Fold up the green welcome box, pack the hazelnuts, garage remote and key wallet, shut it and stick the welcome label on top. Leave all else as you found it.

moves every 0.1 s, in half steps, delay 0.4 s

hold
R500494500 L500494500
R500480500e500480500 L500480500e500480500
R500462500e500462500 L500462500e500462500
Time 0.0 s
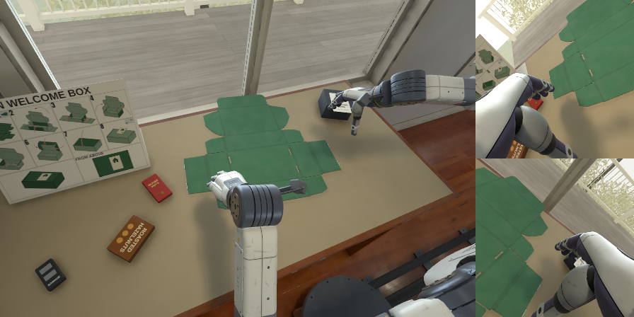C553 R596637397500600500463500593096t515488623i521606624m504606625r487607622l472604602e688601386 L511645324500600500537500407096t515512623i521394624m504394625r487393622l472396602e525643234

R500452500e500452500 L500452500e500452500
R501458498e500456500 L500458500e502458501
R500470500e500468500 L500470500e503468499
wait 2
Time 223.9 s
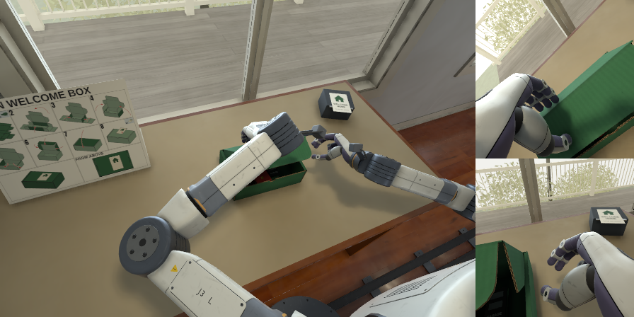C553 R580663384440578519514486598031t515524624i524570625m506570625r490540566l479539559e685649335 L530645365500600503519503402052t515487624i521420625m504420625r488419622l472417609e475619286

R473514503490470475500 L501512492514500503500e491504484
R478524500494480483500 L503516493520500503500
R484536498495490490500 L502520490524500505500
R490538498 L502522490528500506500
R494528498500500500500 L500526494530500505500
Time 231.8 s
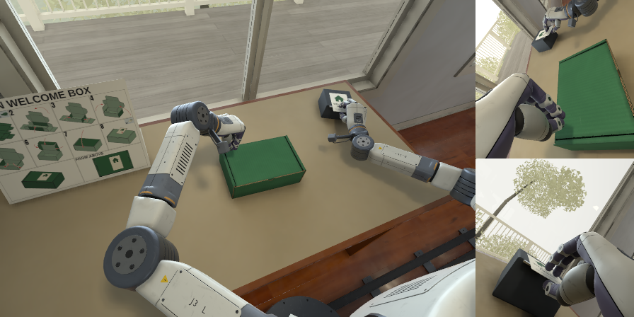C553 R623673447504558582504418558010t515533624i524558625m506557626r490540566l479539559e682644341 L511654377511599508421514440000t514460624i521451625m504451625r487449622l472447609e471617281

R500504504t501506498i499498499m499496498 Lt501496498
Rt501509497i499497498m499494497r500501499l500500499
Rt501512496i498495498m499492497r500500498l500501498 Li501499500
R500504504m500492497r500500497
Rt502511497i499494498m500491496r500500497l501500498
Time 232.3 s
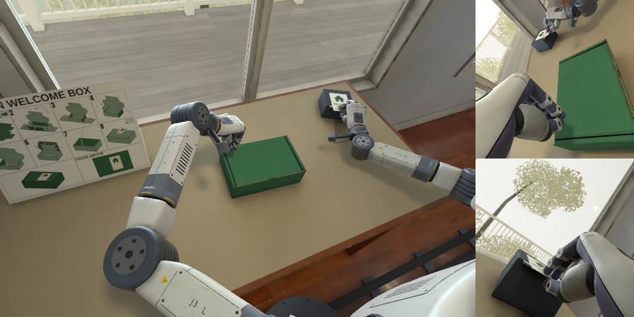C553 R623672447504557582504418557003t515535625i524552626m507553626r490540566l479539559e682644341 L511654377511599508421514440000t514461624i521451625m504451625r487449622l472447609e471617281

Rt502512497i499494498m499491496l500500498
Rt501513496i499494497m499490495r500501498l500500498 Li500498500
Rt501514495i498493497r500501498l500501498 Li500498500
Rt502514495m499489495r500501498 Li500498500
Rt502515494m498489494r500501498
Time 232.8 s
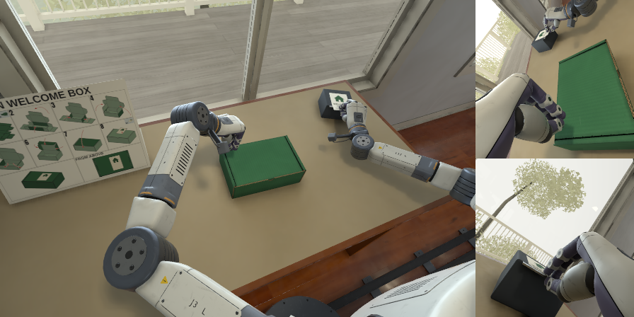C553 R624672447504557582504418557000t515538624i524551625m507552626r490540563l479539557e682644341 L511654377511599508421514440000t514461624i522452625m504451625r487449622l472447609e471617281

R500508504498500499500t501516494i498492497m497488494l500500499
R500496504t502517494e502490505
R500482504t502518493i498491497m498487494r500500499l500500499e506486507
R502466507t503519492i497491496r500500499e510482508
R500458504t503520492i497491496m501488494l501501499e510482506
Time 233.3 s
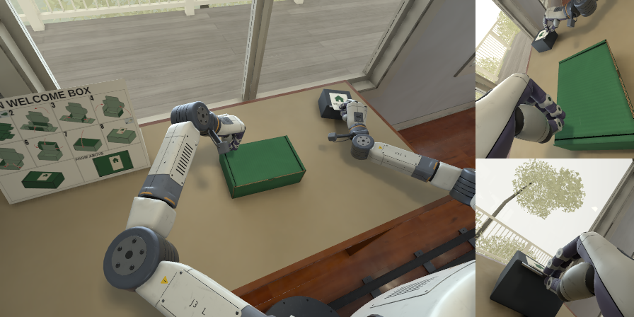C553 R624672447505557582504418557000t515539624i524551625m508552626r490542560l478540555e682644341 L511654377511599508421514440000t514461624i522452625m504451625r487449622l472447609e471617281

R502440501t503521491i497491495m502488493r500501499
R501430498
R499424497t502522490i497488495r499501498l500500499
R495426496t503523490m501487492
R487434489t503524489i497487494l500500498
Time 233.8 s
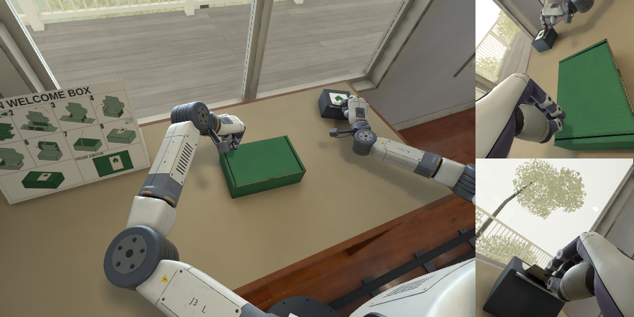C553 R624665449505557582503418557000t515540624i523550625m507549626r490542559l479541553e684639343 L511654377511599508421514440000t514461624i522452625m504451625r487449622l472447609e471617281

R474444477499498502500e505480508 Lt500496499
R453458461500496504500e500490506
R437470446500494504500e489502506
R418486430500492504500e476516506
R409494420500492504500e466524506
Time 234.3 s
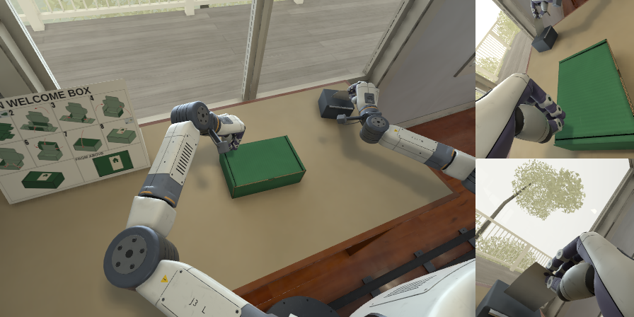C553 R622648447505558582504418558000t516540624i525550625m505549625r490543557l478541552e687634344 L511654377511599508421514440000t514461624i522452625m504451625r487449622l472447609e471617281

R400500414500492506500t501525489r500501499l500501500e455530506
R400500414498492506500e448532508
R396502413498490506500e440534507
R398502414500490506500e434536505
R399502412500490506500e428534502
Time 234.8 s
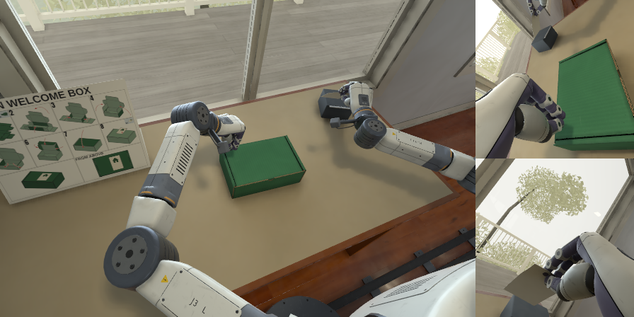C553 R604642431498557582504418557000t516540624i526549625m505549626r490543557l478541551e681638346 L511654377511599508421514440000t513461624i521452625m504451625r487449622l472447609e471617281

R401500413500492506500e422532502
R398500414498492506500e416532500
R400500414500492506500e412530494
R400500414500490506500e410528489
R400502414500490506500e407524486
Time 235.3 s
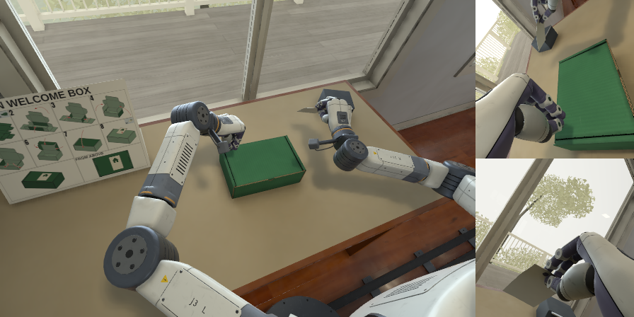C553 R579642409488558581503419558000t516540624i526549625m505549626r490544556l478542551e664646347 L511654377511599508421514440000t513461624i521452625m504451625r487449622l472447609e471617281

R405504418498492506500t500525488i494487494e408522482
R413508426498492506500e416518479
R438524448e446516479
R469540475
R490534492
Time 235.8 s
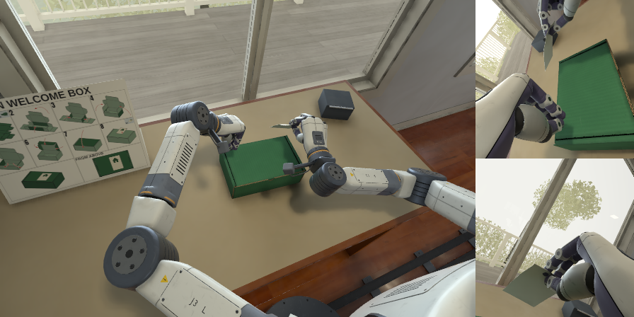C553 R553642387479557579503419559000t516540624i526549625m505549626r490544556l478542551e642653344 L511654377511599508421514440000t513461624i521452625m504451625r487449622l472447609e471617281

hold
hold
hold
R500504506505494487500
R498510510507490477500 L502500501
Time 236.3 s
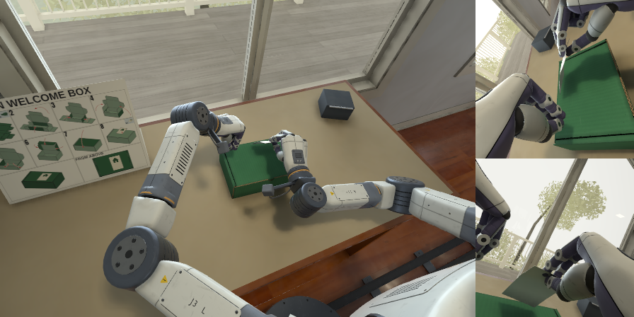C553 R543648378476557578503420560000t515539624i526548624m505550626r490544556l478542551e635656340 L511654377511599508421514440000t513461624i521452625m504451625r487449622l472447609e471617281

R501518509507490477500 L509500505499502502500
R500524500t501525488i493487493m499486491 L520502510499506504500
R504526491502498494500 L545504524497514507500
R504526484 L570506535494520510500e546484569
R506526483t502525489i497488494m498488492 L586506544492524514500
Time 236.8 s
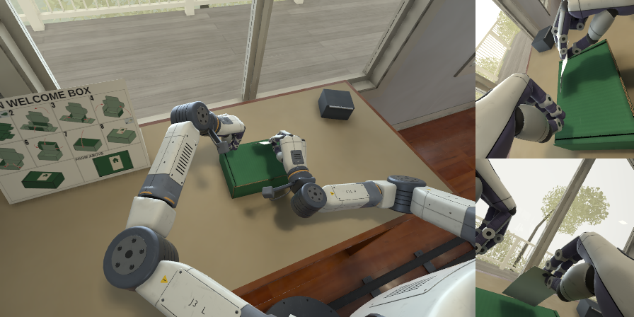C553 R542650379478557579493418557000t515539624i526548624m505550626r490544556l478542551e637654342 L511654377511599508421514440000t513461624i522452625m504451625r487449622l472447609e471617282

R507526481e507508494 L588506544492526514500
R507526481 L585508541493524512500
R505526481 L576510538493522512500
R506528485 L550520526496514509500
R504528484 L528526515498508506500
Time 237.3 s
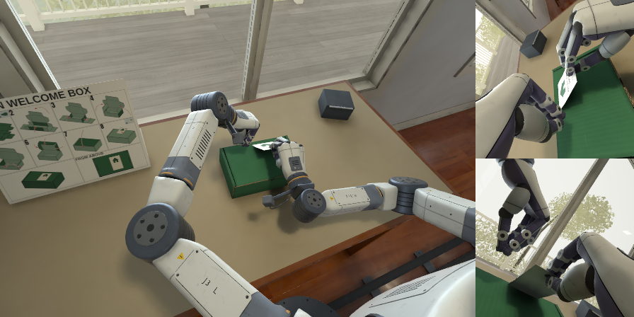C553 R543656377479557579489418556000t514540623i522549625m507550625r490544556l478542551e638657340 L525656384504600503413505451000t513461624i522452625m504451625r487449622l472447609e483614298

R503530486 L507534505
R501528485 L502536501
R501518492 L498538499
L500538500
R500500500 L500538500
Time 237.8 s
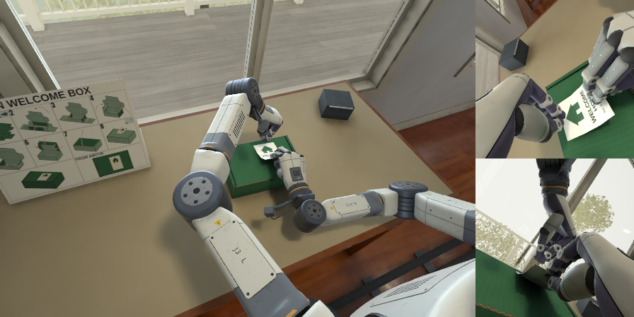C553 R545663373479557579489418556000t514540623i522549625m507550625r490544556l478542551e640660337 L538660391497600498407496464000t513461624i522452625m504451625r487449622l472447609e496614308

L500534500
L500522500
Lt501489496i500502498m500502499
Lt504474488i499510494m501505497
Lt506461478i498518490m501509495
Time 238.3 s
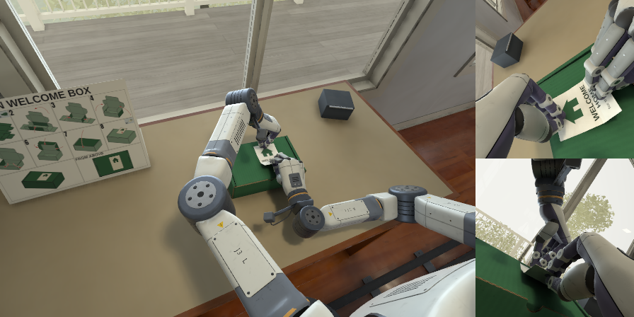C553 R545666371479557579489418556000t514540623i522549625m507550625r490544556l478542551e640661336 L538670391497600498407496464000t514461624i522452625m504451625r487449622l472447609e497619307

Rt503524489m497486492 Lt507462478m501509495
Rt501512495i499494497m499493496
Rt499500500i500500501m499500500 Li498518490
Rt500498500i500502500m500502500 Lt507467480
Rt500496500i500504500m500504500 Li498520489
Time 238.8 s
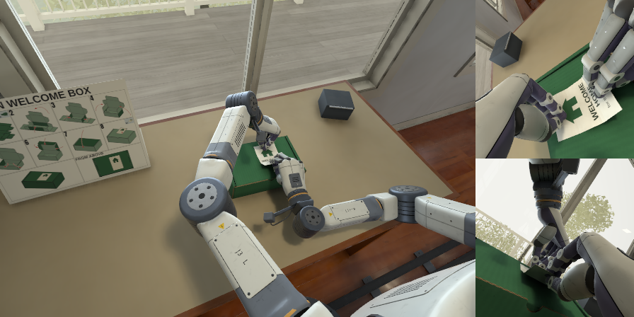C553 R545666371479557580489418556000t514540623i522550625m507550625r490544556l478542551e640661336 L539670391497600499407497464000t513454622i522453624m505451624r487449622l472447609e497619307

Rt500489500i500513500m501515500r500499502l500499501
Rt501487500i500509498m499514499r500498506l501498505
Rt501487501i501511500m499510500r500499504l500499503 Lt506474485i498515492m498508496
Rt502490500r500498506l501498505 Lt505482490i499511495m498505498
Ri501504501m499500500r500499504l501499504 Lt503490495i500506498m498502500
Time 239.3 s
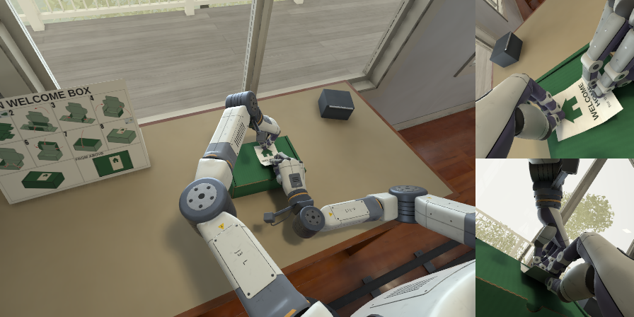C553 R545666371479557580489418556000t514537624i522551626m508553625r490544556l478542551e640661336 L538670391497600500407497464000t514453622i521451625m506450624r487449622l472447609e497619307

Rr500498503 Lt503499498i500501500m499499501
R498498499t501499500r500500502 Lt501505501i499496502m499498502
R498496499r500500502l500500502 Lt501503500
R500496500t501501501 Lt501502500m499497502
R500494500t501502501
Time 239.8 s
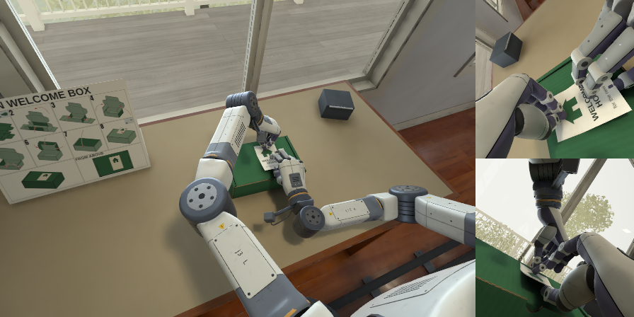C553 R545666371479557580489418556028t515522624i523564625m507565625r490541564l479539557e640661337 L539670391497600499407497464000t514453621i524453624m504451624r487449622l472447609e497619307

R500494500t501503501 Li501496501
Rt501503500
R497498501t501503500
R497498501
R500498494t500502500 Lt501500500
